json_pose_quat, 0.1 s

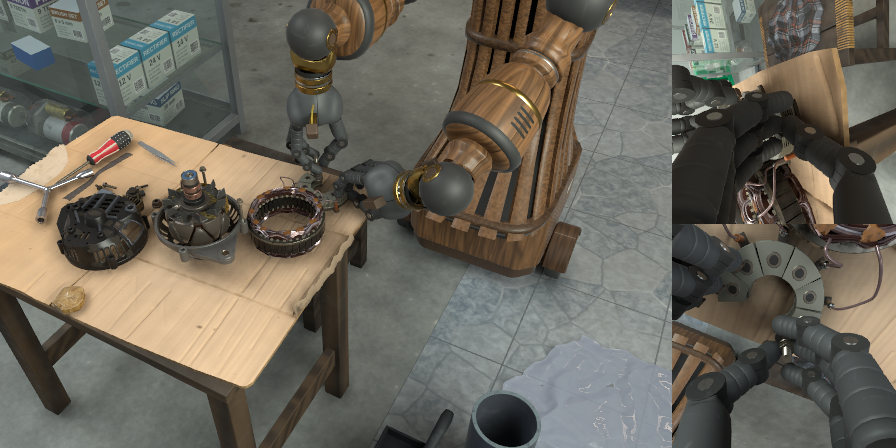R 489 -194 551, 0 0 -100, 53 -85 0, 8, tips 0 -11 145, 23 0 145, 0 15 147, -23 3 145. L 514 -111 526, -29 -79 -54, 20 50 -84, 0, tips 0 6 144, 23 -3 145, 0 -7 147, -23 -7 147. Camera 1271 288 1242, -64 -37 -68, -48 88 -2
{"right": {"position": [0.489, -0.194, 0.551], "rotation": [0.001, 0.961, 0.276, 0.001], "gripper": 0.008, "thumb": [0.000, -0.011, 0.145], "index": [0.023, 0.000, 0.145], "middle": [0.000, 0.015, 0.147], "ring": [-0.023, 0.003, 0.145]}, "left": {"position": [0.514, -0.111, 0.526], "rotation": [0.081, -0.163, -0.863, 0.471], "gripper": 0.000, "thumb": [0.000, 0.006, 0.144], "index": [0.023, -0.003, 0.145], "middle": [0.000, -0.007, 0.147], "ring": [-0.023, -0.007, 0.147]}}

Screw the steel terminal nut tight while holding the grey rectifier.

{"right": {"position": [0.491, -0.193, 0.550], "rotation": [0.001, 0.998, 0.065, 0.001], "gripper": 0.000, "thumb": [0.000, -0.005, 0.142], "middle": [0.000, 0.009, 0.145]}, "left": {"position": [0.513, -0.111, 0.524], "rotation": [0.083, -0.162, -0.864, 0.470], "thumb": [0.000, 0.003, 0.142], "middle": [0.000, -0.003, 0.145], "ring": [-0.023, -0.002, 0.145]}}
